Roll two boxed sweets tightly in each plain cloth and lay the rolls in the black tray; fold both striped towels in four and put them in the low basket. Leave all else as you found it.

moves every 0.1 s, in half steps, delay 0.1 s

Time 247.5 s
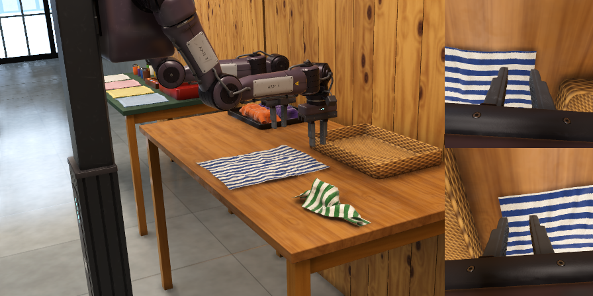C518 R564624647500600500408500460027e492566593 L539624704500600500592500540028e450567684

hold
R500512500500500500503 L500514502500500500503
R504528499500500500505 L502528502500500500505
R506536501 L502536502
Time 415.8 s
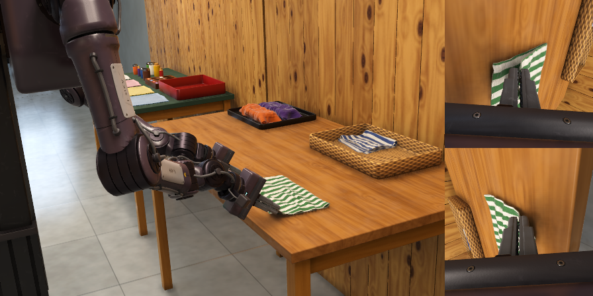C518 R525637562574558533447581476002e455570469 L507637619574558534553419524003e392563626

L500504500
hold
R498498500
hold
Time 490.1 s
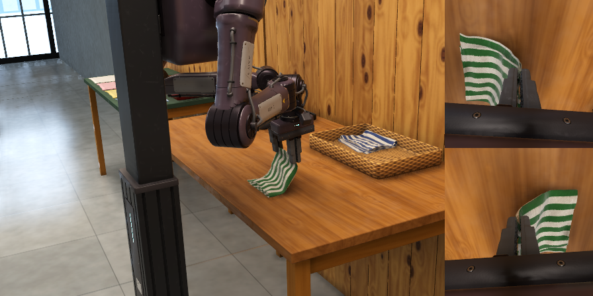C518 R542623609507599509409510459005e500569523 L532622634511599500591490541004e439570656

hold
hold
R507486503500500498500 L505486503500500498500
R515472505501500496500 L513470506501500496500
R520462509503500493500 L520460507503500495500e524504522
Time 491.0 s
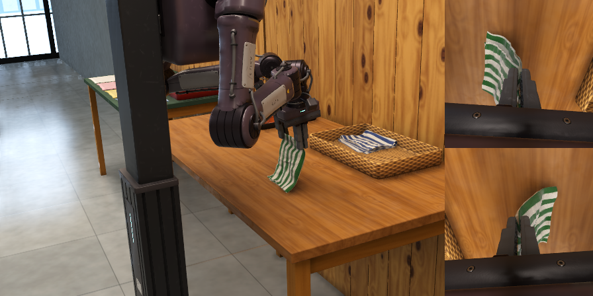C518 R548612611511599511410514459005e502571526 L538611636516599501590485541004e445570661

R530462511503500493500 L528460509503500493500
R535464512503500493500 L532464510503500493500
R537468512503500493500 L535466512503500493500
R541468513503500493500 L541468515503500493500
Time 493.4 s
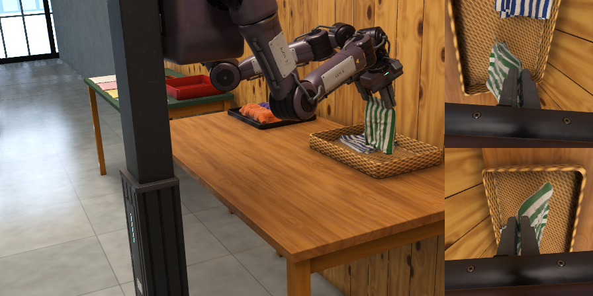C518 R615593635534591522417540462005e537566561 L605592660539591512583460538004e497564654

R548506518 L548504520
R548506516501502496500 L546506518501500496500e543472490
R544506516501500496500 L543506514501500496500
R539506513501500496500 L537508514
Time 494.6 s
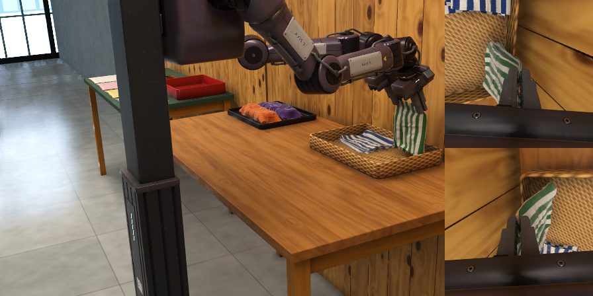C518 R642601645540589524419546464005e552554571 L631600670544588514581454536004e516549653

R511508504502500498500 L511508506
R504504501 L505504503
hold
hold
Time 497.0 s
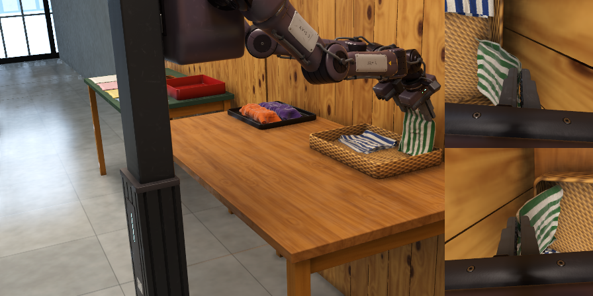C518 R650608649546585527423553465005e556549575 L639606673550585517578447535004e522542654

R478504490 L476502492
R475502488 L474498491
R474500489 L472500491
R474500489 L472500491
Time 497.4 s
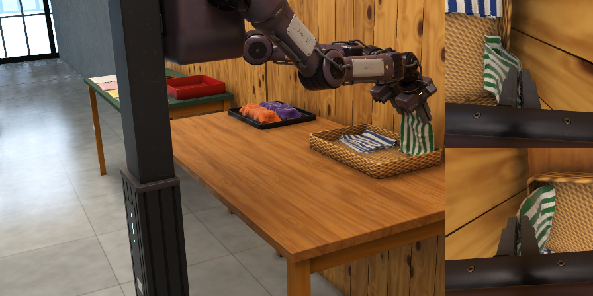C518 R646610647546585527423553465005e553553572 L635608672550585517577447535004e518548653

R473502487 L472502489
R471504487 L472504489
R472506489 L472506489
R474508489 L472506489
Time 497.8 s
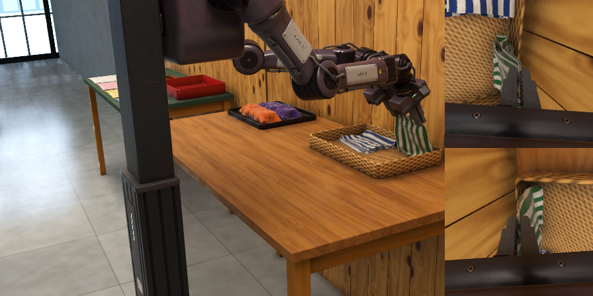C518 R641610645546585527423553465005e549558567 L630609669550585517578447535004e511554652

R475508488 L474508489
R478510490 L476512490500500498500
R478514492500500498500 L476514492e484512489
R480514491 L478516492502500498500
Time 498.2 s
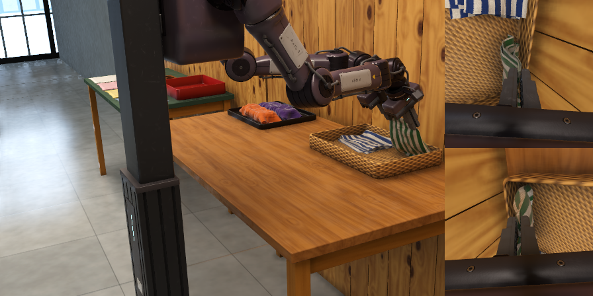C518 R636612643546585527423553465005e545561564 L625611667550585517577447535004e506558652

R480516489502500498500 L478516490
R480518491502500498500 L478518492502500498500
R478522492502500498500 L478522492
R480522491501500496500 L476524492502500498500
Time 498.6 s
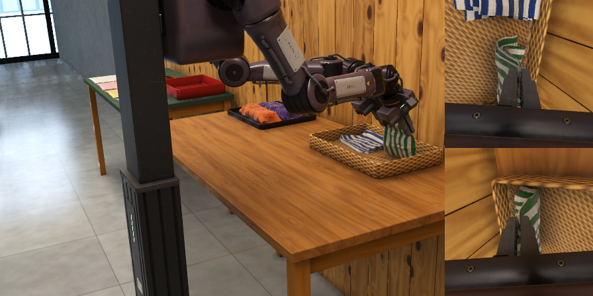C518 R631617641547584527423554465005e542564560 L620615665552584518577446534004e501562650

R480526491 L476526492501500496500
R480528491502500498500 L478528490e482510511
R480528489502500498500 L478528490502500498500
R480526491501500496500 L479528494502500498500
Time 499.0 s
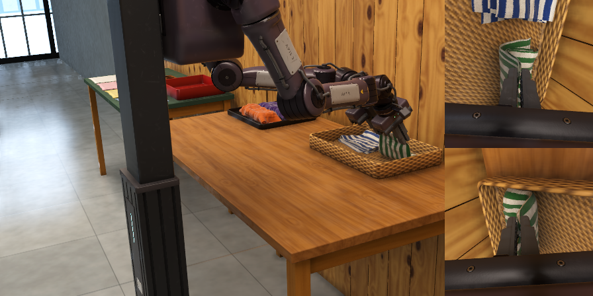C518 R627623639549583528424556466005e539566557 L616621663553583518575444534004e496565650

R480526493501500496500 L480526491501500496500
R482524493 L480526491501500496500
R482522491502500498500 L480524493501500496500
R482522493501500496500e487504498 L480524493502500498500
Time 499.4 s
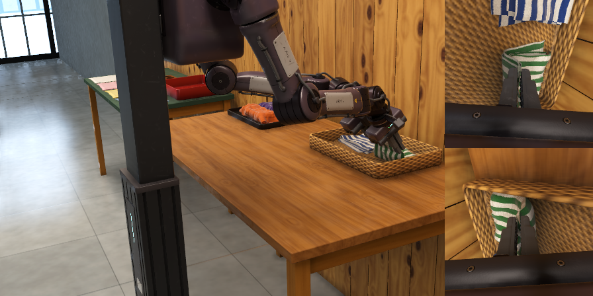C518 R624629637551581529426558466005e537568554 L612628661555581519574442533004e492567650

R485520495 L482520493502500498500
R485518495502500498500 L483520495502500498500
R486514492501500496500 L485520495502500498500
R486514492 L487516494501500496500
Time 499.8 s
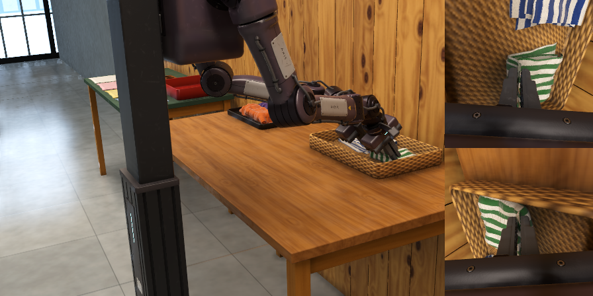C518 R621634636552580530427560467005e534569553 L608633660557580520573440533004e489568650

R487512494 L485514495
R489510496502502498500 L487510496
L493504497
hold
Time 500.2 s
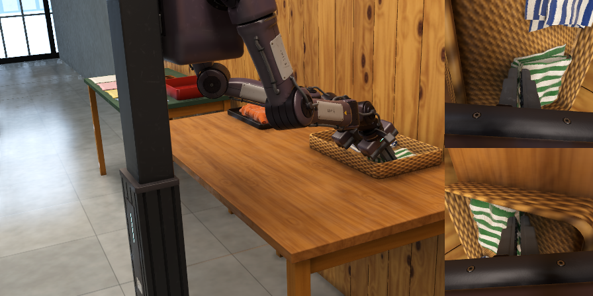C518 R618636635553579530428561467005e532570551 L606636658558579520572439532004e486569649

L498500500
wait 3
L498498500
hold
L500498500
hold
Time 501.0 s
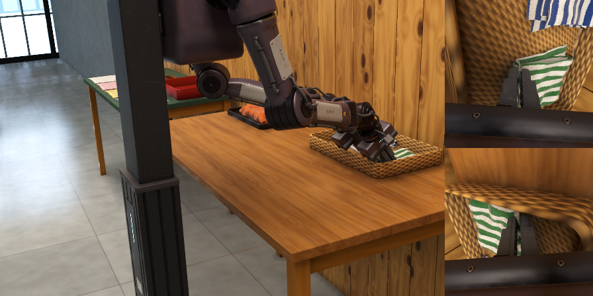C518 R618637635554579530428562468005e532570551 L605637658558579520572439532004e486569649

hold
hold
R494500499 L494500499502500498500
R491500496500500498500 L491500498
R491500496 L489500496502500498500
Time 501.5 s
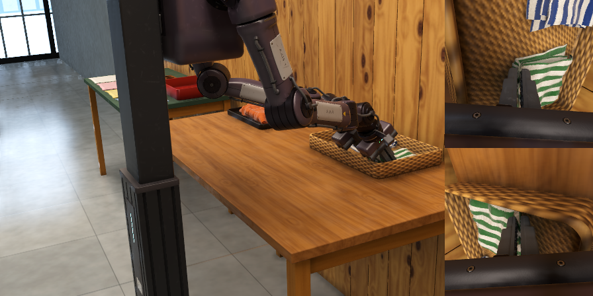C518 R618637635554579530428562468005e532570551 L605637658558578521572438532004e486569649

R491500498502500498510 L489502496500500498510
R496498499502500498504 L494500499500500498505
R498498498500500498509 L498498500500500500510
hold
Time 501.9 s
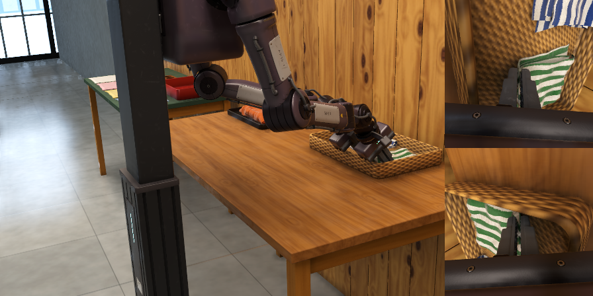C518 R616637634555578531429563468005e531570550 L604638658559578521571437532004e484570649

R498498498500500500500
hold
R498498500
hold
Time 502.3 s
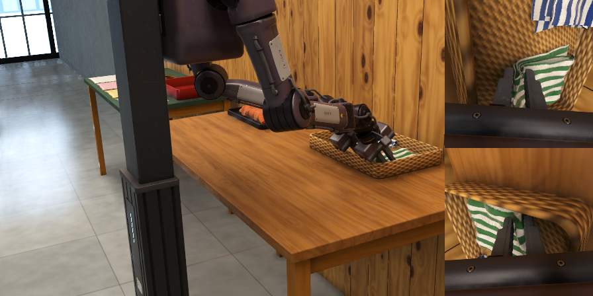C518 R616637634555578530429563468014e531570549 L604637658559578521571437532014e485570649

hold
hold
R493494497 L495494497
R491490496500500500503 L491490496500500498503
R487488494 L487488496
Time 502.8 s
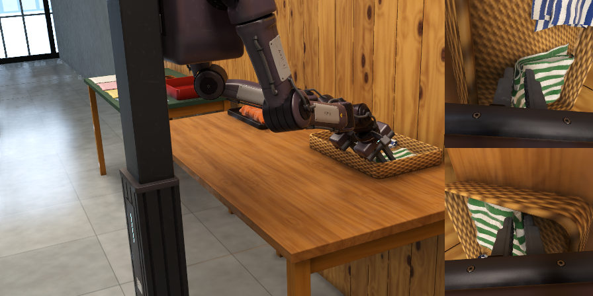C518 R616637634555578531429563468014e531570549 L604637657559578521571437532014e484570649

R485488495 L485486495
R487486494 L485484495
R487482494 L485484497
R484482493 L485482495
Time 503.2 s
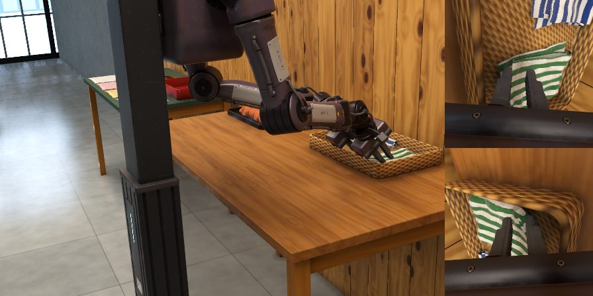C518 R613634633555578531429563468017e529571546 L601634656560577521571437532017e481571650

R484480493500500500505 L484478493500500500505
R484474493 L484474493
R482470493500500500504 L482472493500500502504
R480468491498500502500 L479468494
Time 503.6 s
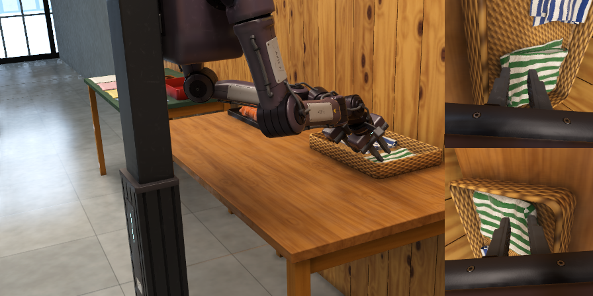C518 R610629631555578531429563468026e527571543 L598629655559578521571437532026e477572650

R480464489498500502505 L479464494498500502504
R477462488498500502500 L476462492499500504500e487502498
R475462486499500504510 L474462493499500504510
R475460484499500504500 L470460491499500504500
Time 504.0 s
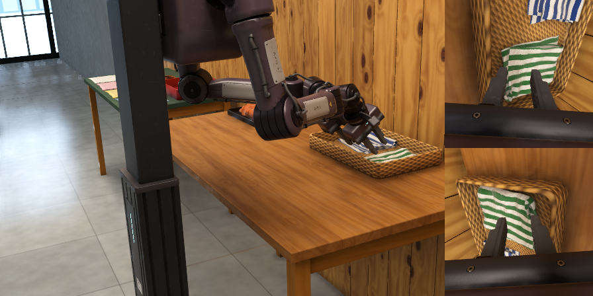C518 R606621629553579530428561468037e525571539 L593621653557579520572439533037e473572651

R470458481499500504509 L466460492499500504510
R467456477497500505500 L462456493499500504500
R465456474497500505510 L458454493497500505510
R462456472499500504500 L456456494497500505500
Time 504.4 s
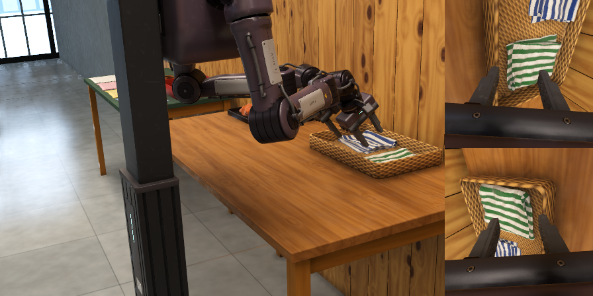C518 R600613625551581529426558467050e522571533 L587613652555581519574442533050e468573654

R460458471497500505510 L454458494497500507510
R460462471497500507500 L454462494499500506500
R462468468497500507508 L454468494499500506507
R461476466497500507500 L451476497497500507500
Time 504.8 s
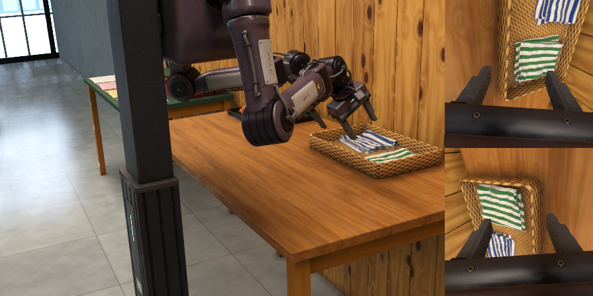C518 R591603617547584527423554466076e519571527 L576603650551584518577446534077e464572660

R461480464497500507507 L449480497495500507508
R460482460495500507500 L445482498495500507500
R460484459495500507508 L443482498498500509507
R462486460496500509500 L445486500498498509500
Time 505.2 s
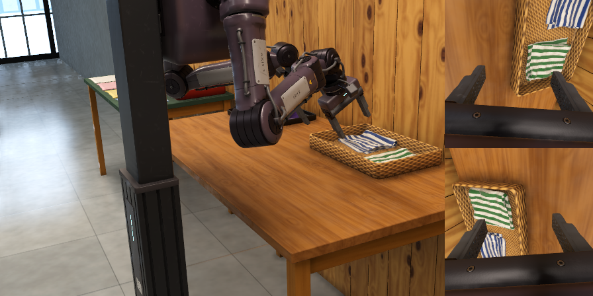C518 R584599610543587525421550464085e512570521 L566599649548587515579450536086e458571667

R465486462498500509507 L449488501498498509508
R467488465497500507500 L454488502497500507500
R472490471497500505500 L460490501497500507500
R482494481 L475494498e496496509
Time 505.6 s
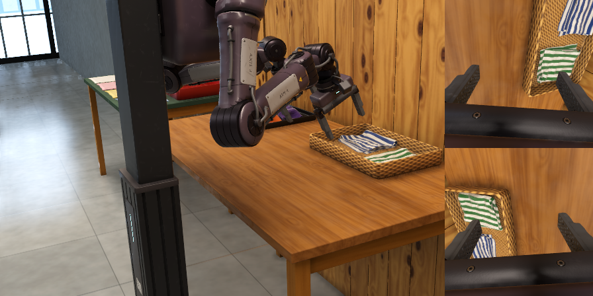C518 R575596601537590523418544463100e503568518 L553596650542590513582456537100e454568674

Le505500503
hold
hold
L498498500
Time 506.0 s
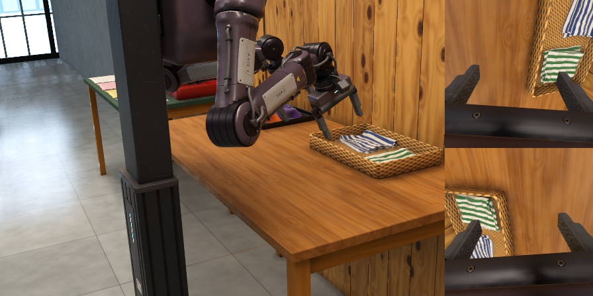C518 R574596599537590522418543463100e501568517 L552596649540591513583458538100e453567676

hold
hold
hold
hold
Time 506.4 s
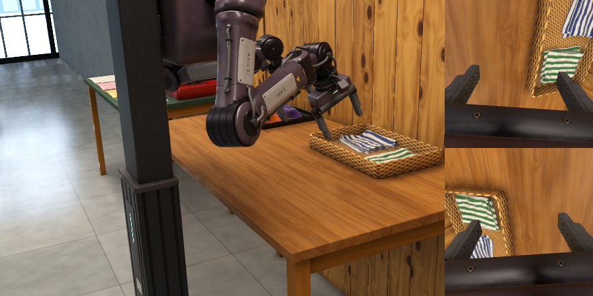C518 R574596599537590523418543463100e501568517 L552596650540591513583458538100e453567676

hold
hold
hold
hold
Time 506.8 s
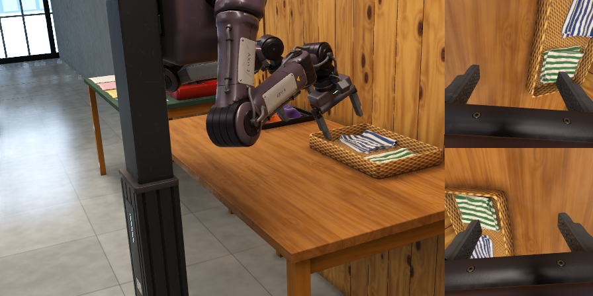C518 R574596599537590522418543463100e501568517 L552596650540591513583458538100e453567676

hold
hold
hold
hold
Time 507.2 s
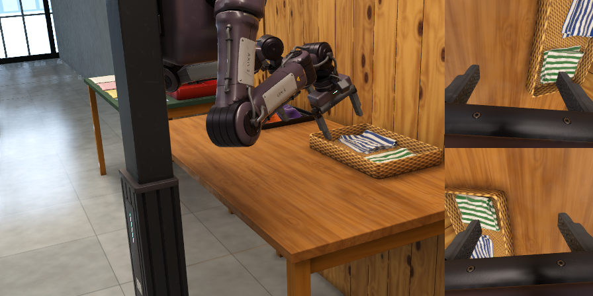C518 R574596599537590522418543463100e501568517 L552596650540591513583458538100e453567676

done
